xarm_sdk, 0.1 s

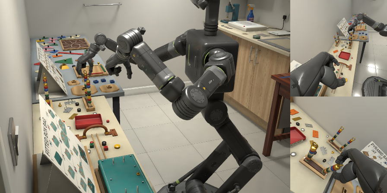R 606 -367 183, -1 -1 -100, 96 27 -1, 28, tips 15 25 125, 24 68 126, 6 68 125, -10 41 65, -21 40 59. L 431 202 375, -27 -28 -92, -76 65 2, 29, tips 15 -16 124, 15 -78 125, 6 -44 74, -10 -41 66, -22 -39 59. Base. Camera 525 1438 826, -14 -90 -41, -99 15 1
right.set_servo_cartesian([605.7, -366.7, 182.7, -179.4, 0.4, 105.7])
right.set_gripper_position(246)
right.move_thumb(14.7, 25.3, 124.6)
right.move_index(23.7, 67.8, 125.5)
right.move_middle(6.0, 68.3, 125.0)
right.move_ring(-9.7, 40.9, 65.3)
right.move_little(-21.1, 39.6, 58.6)
left.set_servo_cartesian([430.6, 202.1, 374.7, 178.5, -23.0, -130.2])
left.set_gripper_position(259)
left.move_thumb(15.0, -16.3, 124.4)
left.move_index(14.9, -77.6, 125.3)
left.move_middle(6.2, -43.6, 74.1)
left.move_ring(-10.0, -40.7, 65.6)
left.move_little(-21.7, -38.6, 59.3)
base.move(0.0, 0.0, 0.0)

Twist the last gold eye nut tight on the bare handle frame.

right.set_servo_cartesian([606.5, -367.9, 184.2, -179.9, -0.1, 127.7])
right.set_gripper_position(251)
right.move_thumb(14.7, 25.4, 124.7)
right.move_index(23.7, 67.6, 125.5)
right.move_ring(-9.8, 40.0, 65.5)
right.move_little(-21.3, 38.6, 59.4)
left.set_servo_cartesian([430.6, 202.3, 374.7, 178.4, -23.0, -130.2])
left.set_gripper_position(261)
left.move_thumb(15.1, -15.9, 124.4)
left.move_index(15.0, -77.5, 125.3)
left.move_middle(6.1, -43.5, 73.7)
left.move_ring(-10.0, -40.6, 65.2)
left.move_little(-21.5, -38.6, 59.3)
base.move(-0.1, 0.0, 0.0)
